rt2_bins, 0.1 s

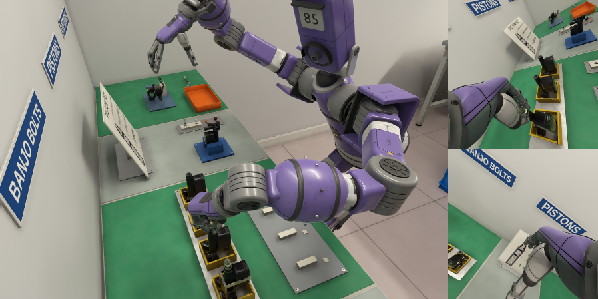R 586 -120 1182, 0 0 -100, 100 0 0, 96, tips 15 -12 123, 21 106 124, 4 106 125, -13 107 122. L 627 287 932, 0 -1 -100, -60 80 -1, 3, tips 13 -37 124, 24 -57 126, 5 -53 123, -10 -42 56. Base. Camera 733 726 1491, -26 -76 -59, -94 35 -4

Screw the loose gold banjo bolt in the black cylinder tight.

0 128 128 128 128 128 128 0 128 128 128 128 128 128 128 128 128 128 128 128 128 128 128 128 128 127 255 128 128 128 128 128 128 128 128 128 128 128 128 128 128 128
